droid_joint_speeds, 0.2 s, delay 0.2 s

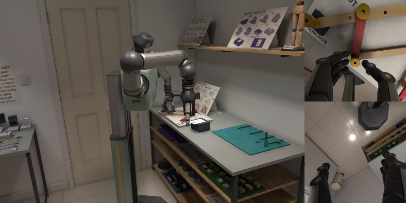R joints 163 60 -142 130 -84 32 55, 379 -346 374, 0 -1 -100, 0 100 -1, 126, tips 0 -75 145, 23 74 147, 0 74 147, -23 74 147. L joints 31 116 -94 97 -28 16 -117, 121 705 75, 1 0 -100, 96 -30 1, 32, tips 0 26 145, 23 -23 147, 0 -24 147, -23 -23 147. Torso joints 793. Base. Camera 457 -1538 800, -21 94 -27, 98 20 -5

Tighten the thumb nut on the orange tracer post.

[0.01, -0.01, 0.01, 0.00, -0.01, 0.01, 0.00, 0.00, 0.000, 0.000, 0.000, 0.000, 0.000, 0.000, 0.000, 0.000, 0.000, 0.000, 0.000, 0.000, 0.46, 0.01, -0.17, -0.06, -0.32, -0.05, 1.82, 0.75, 0.000, 0.000, 0.000, 0.000, 0.000, 0.000, 0.000, 0.000, 0.000, 0.000, 0.000, 0.000, -0.005, 0.000, 0.000, 0.00]
